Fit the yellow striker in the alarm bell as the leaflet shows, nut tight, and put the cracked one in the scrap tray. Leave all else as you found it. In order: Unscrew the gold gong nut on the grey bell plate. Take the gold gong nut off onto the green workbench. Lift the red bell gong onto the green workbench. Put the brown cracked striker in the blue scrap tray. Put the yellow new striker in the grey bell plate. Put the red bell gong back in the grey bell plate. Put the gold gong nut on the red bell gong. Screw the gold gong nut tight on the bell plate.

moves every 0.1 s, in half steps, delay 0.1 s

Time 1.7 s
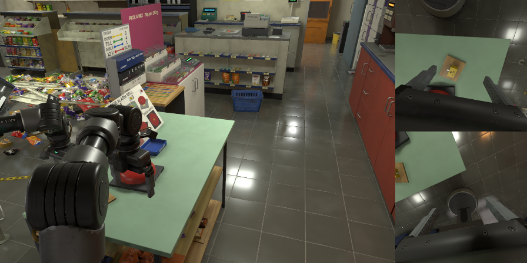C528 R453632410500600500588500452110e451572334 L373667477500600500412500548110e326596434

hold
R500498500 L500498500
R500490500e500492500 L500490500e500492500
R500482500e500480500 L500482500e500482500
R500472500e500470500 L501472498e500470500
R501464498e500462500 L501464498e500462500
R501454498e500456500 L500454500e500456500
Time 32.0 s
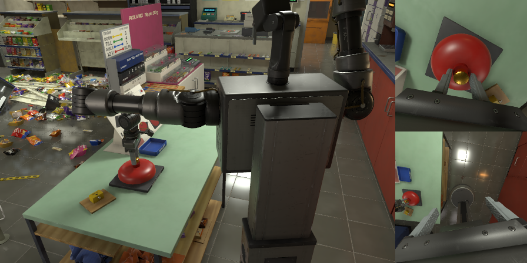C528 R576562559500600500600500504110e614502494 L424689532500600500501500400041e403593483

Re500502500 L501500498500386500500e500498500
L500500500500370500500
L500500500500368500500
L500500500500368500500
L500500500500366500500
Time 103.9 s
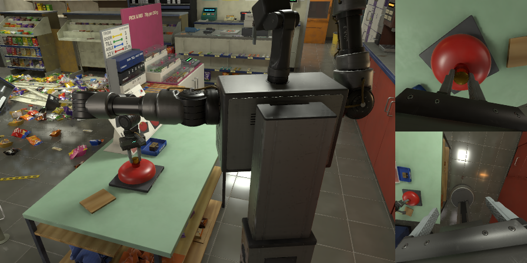C528 R576562559500600500600500504110e614501493 L425689532500600500408500460031e403595482

L503500499500632500500
L503500499500634500500
L503500499500634500500
L503500499498634499500e500494504
L503500499498634499500
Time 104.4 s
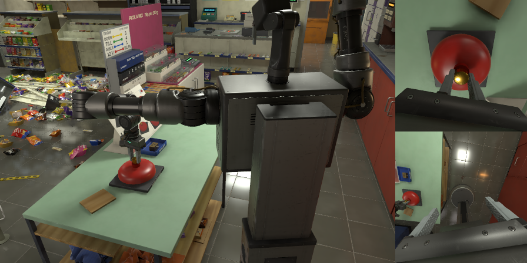C528 R576562559500600500600500504110e614501493 L425689532499600500419499558031e403596482

L502500501498636499500
L500500500498634499500
L500500500498634499500
L500500500498634499500e500494504
L500500500498634499500
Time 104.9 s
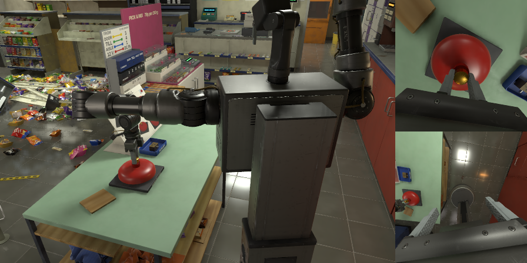C528 R576562559500600500600500504110e614501493 L425689532500600500517500598031e403595482

L502500501498634499500
L502500501498634499500
L502500501499632502500
L502500501499630502500
L502500501500632500500e500496504
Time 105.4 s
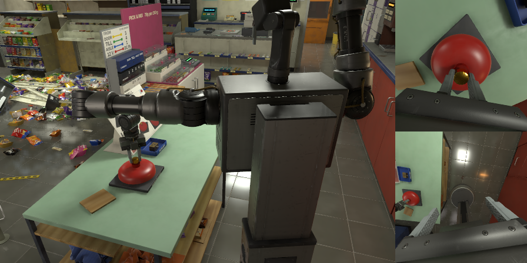C528 R576562559500600500600500504110e614501493 L425689532500600500596500527031e403595482

L502500501500634500500
L502500501499632502500
L502500501499632502500
L502500501500634500500
L502500501500630500500e499494502
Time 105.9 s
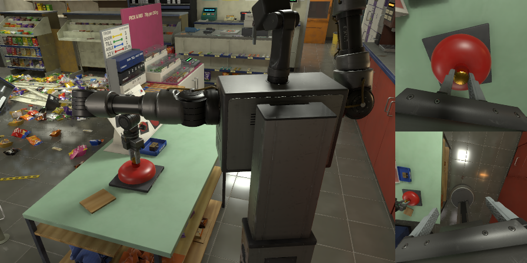C528 R576562559500600500600500504110e614501493 L425689532500600500567500425031e403594482

L502500501500608500500
L502500501500578500510
L503500499500542500500
L503500499500508500500
L502500501500476500500
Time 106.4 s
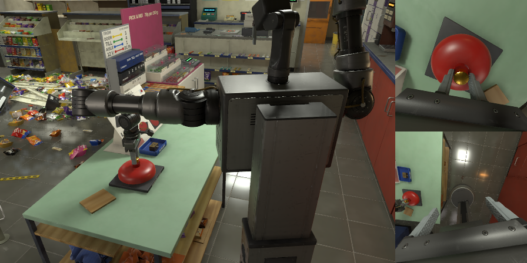C528 R576562559500600500600500504110e614501493 L425689532500600500493500400041e403594483

L500500500500452500500
L500500500500418500500
L499500497500388500500
L500500500500370500500e499500502
L500500500500366500500
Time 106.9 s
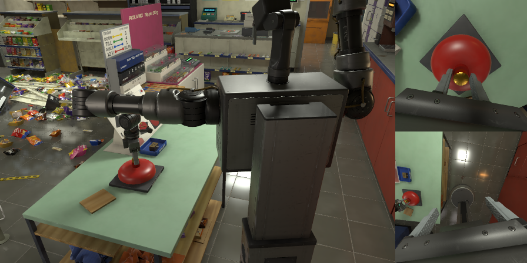C528 R576562559500600500600500504110e614501493 L425690532500600500542500409041e403594482

L502498501500368500500
L500498500500368500500
L500500500499368502500
L500500500499366502500e500498504
L501500498500368500500
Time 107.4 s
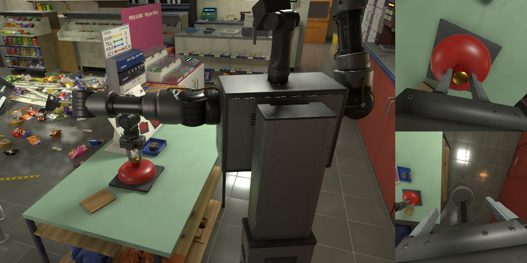C528 R576562559500600500600500504110e614501493 L425689532500600500600500498041e403595482

L500498500502368501500
L500500500502368501500
L502500501500368500500
L500500500500368500500e499498502
L500500500500368500500
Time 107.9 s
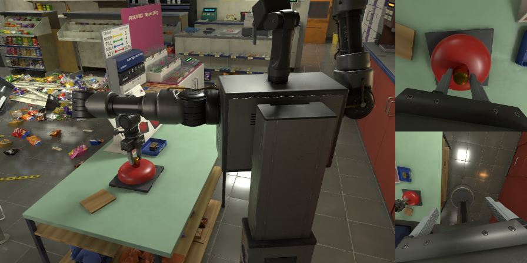C528 R576562559500600500600500504110e614501493 L425689532500600500545500589041e403595482

L500500500500368500500
L501500498500368500500
L501498498500368500500
L501498498500368500500
L500500500500366500500e499496502
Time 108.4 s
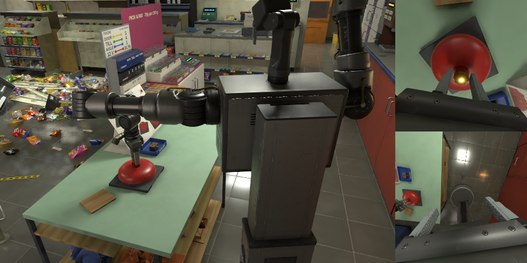C528 R576562559500600500600500504110e614501493 L425689532500600500440500580041e403596482

L502500501500366500500
L502500501500368500500
L500500500500374500500
L500500500500396500500
L500500500500426500479
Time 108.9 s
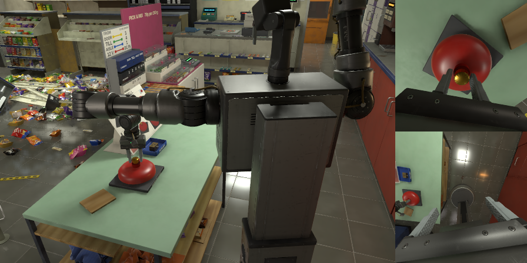C528 R576562559500600500600500504110e614501493 L425690532500600500402500481041e403596482

L501500498500456500500
L500498500500478500500
L502498501500492500500
hold
hold
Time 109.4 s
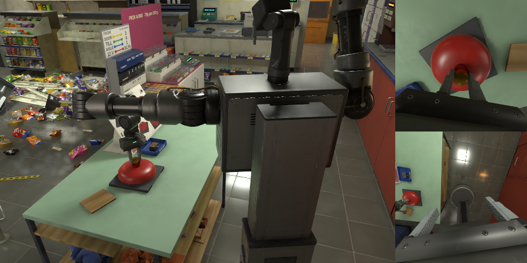C528 R576562559500600500600500504110e614501493 L425690532500600500416499446031e403596482

hold
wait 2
L502498501500526500500
L502500501500554500500
L502500501500590500500
L502500501500614500500e499492502
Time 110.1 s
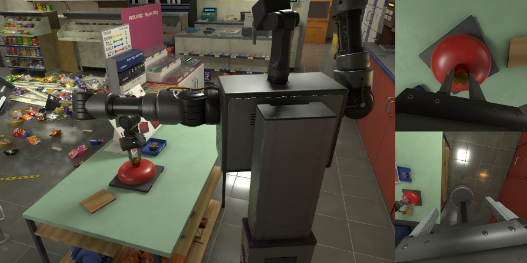C528 R576562559500600500600500504110e614501493 L425690532500600500408499460031e403596482

L502500501500630500500
L502500501500634500500
L502500501498634499500
L502500501498634499500
L502500501498636499500
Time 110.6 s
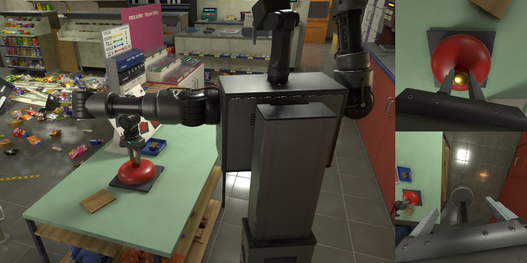C528 R576562559500600500600500504110e614501493 L425690532499600500419500558031e403595482

L502500501500634500500
L502500501501634498500e499492502
L502500501500632500500
L502500501500634500500
L502500501498634499500
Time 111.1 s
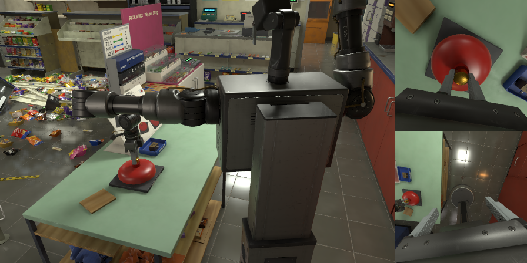C528 R576562559500600500600500504110e615501493 L425690532499600500518500598031e403595482

L503500499498634499500
L503500499498632499500
L503500499498632499500
L503500499498634499500e500494504
L503500499498634499500
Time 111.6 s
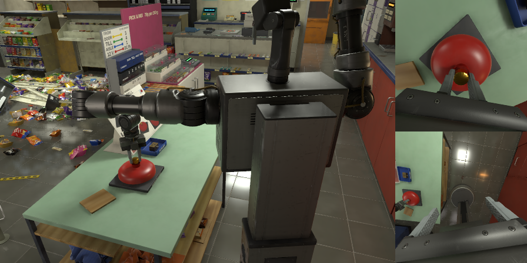C528 R576562559500600500600500504110e615501493 L425690532500600500596500527031e403595482

L502500501500632500500
L502500501500632500500
L502500501500632500500
L502500501500632500500
L502500501500628500500e500494504
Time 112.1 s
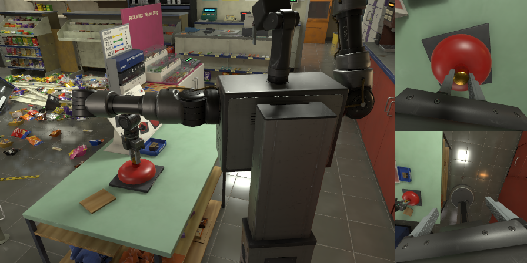C528 R576562559500600500600500504110e615501493 L425690532500600500566500425031e403594482

L502500501500606500500
L502500501500580500510
L502500501500542500500
L502498501500510500500
L501498498499484502500
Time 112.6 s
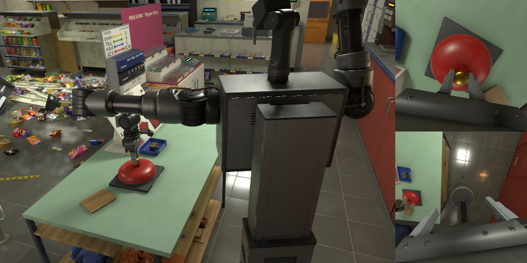C528 R576562559500600500600500504110e615501493 L425690532500600500493500400036e403594483

L501500498499464502500
L499500497500428500500
L498500499500394500500
L498500499500374500500
L500500500500368500500e499500502
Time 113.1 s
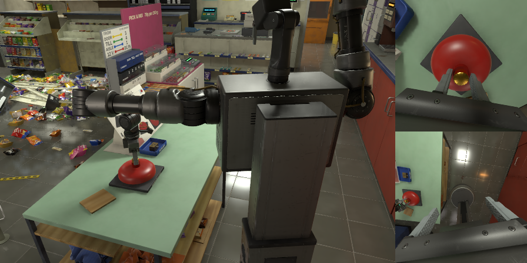C528 R576562559500600500600500504110e615501493 L425690532500600500546500411041e403594483

L502500501500368500500
L502498501500368500500
L501500498500366500500
L500500500502368501500
L501500498500368500500e499498502
